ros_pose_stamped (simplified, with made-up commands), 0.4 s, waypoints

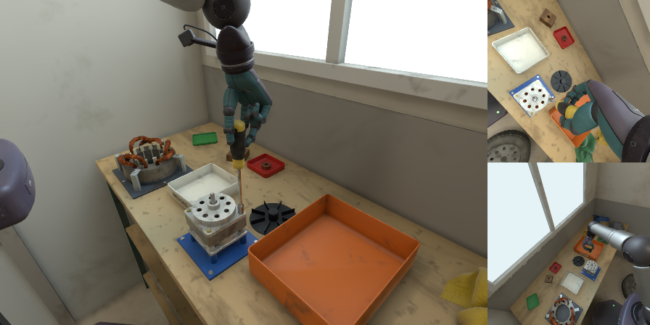R 511 -247 1118, -42 -20 -89, 84 27 -46, 29, tips 16 27 124, 24 69 125, 5 73 125, -10 42 56, -22 42 51. Base. Camera 221 -652 1360, 51 69 -51, 78 -62 -5
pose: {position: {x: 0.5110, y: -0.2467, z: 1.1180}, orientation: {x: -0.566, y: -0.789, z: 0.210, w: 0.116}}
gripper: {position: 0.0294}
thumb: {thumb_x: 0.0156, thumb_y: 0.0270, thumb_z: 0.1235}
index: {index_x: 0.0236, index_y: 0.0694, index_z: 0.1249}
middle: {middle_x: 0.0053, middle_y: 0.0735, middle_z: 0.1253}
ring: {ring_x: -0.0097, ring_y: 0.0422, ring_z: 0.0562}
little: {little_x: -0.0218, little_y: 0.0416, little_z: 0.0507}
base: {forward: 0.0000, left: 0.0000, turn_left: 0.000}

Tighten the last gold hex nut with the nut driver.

pose: {position: {x: 0.5091, y: -0.2504, z: 1.1175}, orientation: {x: -0.900, y: -0.359, z: 0.122, w: 0.215}}
gripper: {position: 0.0146}
thumb: {thumb_x: 0.0168, thumb_y: 0.0503, thumb_z: 0.1156}
index: {index_x: 0.0220, index_y: 0.0571, index_z: 0.1218}
middle: {middle_x: 0.0055, middle_y: 0.0569, middle_z: 0.1194}
ring: {ring_x: -0.0098, ring_y: 0.0420, ring_z: 0.0561}
little: {little_x: -0.0214, little_y: 0.0416, little_z: 0.0506}
base: {forward: -0.0001, left: 0.0000, turn_left: 0.000}
